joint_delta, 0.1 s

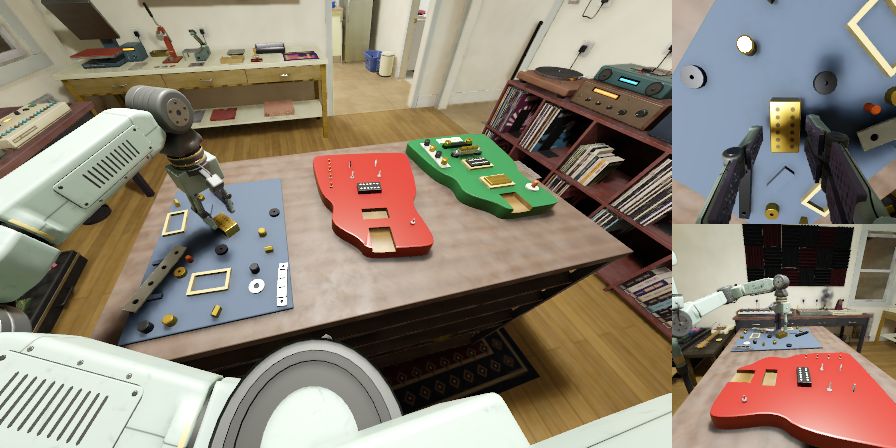R joints -73 104 78 100 74 99 111, 686 170 68, 0 -1 -100, -63 78 -1, 47. Torso joints 617. Base. Head -14 48. Camera 232 -19 465, 65 -16 -74, -24 -97 0

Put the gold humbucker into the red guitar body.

R500499501500501500500500 E500500
